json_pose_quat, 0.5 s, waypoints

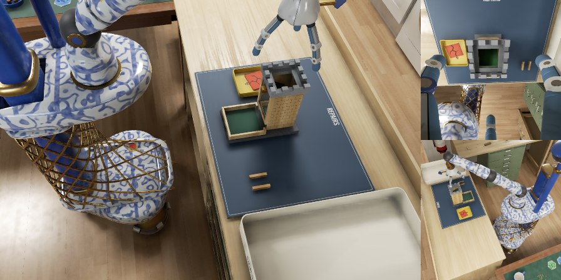R 570 -253 1164, -1 -3 -100, -52 -85 3, 142, tips 0 -82 146, 71 41 147, -71 41 146. Base. Camera 249 -862 1769, 11 53 -84, 98 -20 1
{"arm": {"position": [0.570, -0.253, 1.164], "rotation": [0.015, 0.962, -0.272, 0.001], "gripper": 0.142, "thumb": [0.000, -0.082, 0.146], "index": [0.071, 0.041, 0.147], "middle": [-0.071, 0.041, 0.146]}, "base": [0.000, 0.000, 0.000]}

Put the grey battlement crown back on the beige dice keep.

{"arm": {"position": [0.570, -0.254, 1.171], "rotation": [0.012, 0.962, -0.273, 0.008]}}
